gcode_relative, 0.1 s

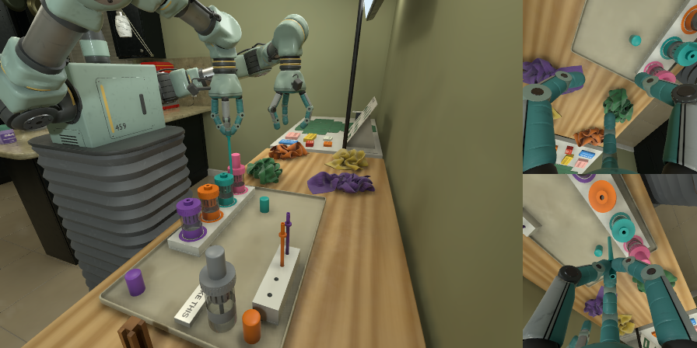R 401 59 279, -1 0 -100, -42 91 0, 2, tips 0 -7 146, 10 6 146, -8 5 146. L 541 183 284, 0 0 -100, -53 -85 0, 72, tips 0 44 146, 39 -22 146, -38 -22 146. Base. Camera 739 -537 431, -35 85 -39, 93 37 -2

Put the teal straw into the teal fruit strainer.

T1 G91 G1 X-4.7 Y2.0 Z0.0 A0.0 B0.0 C0.0 S0.0
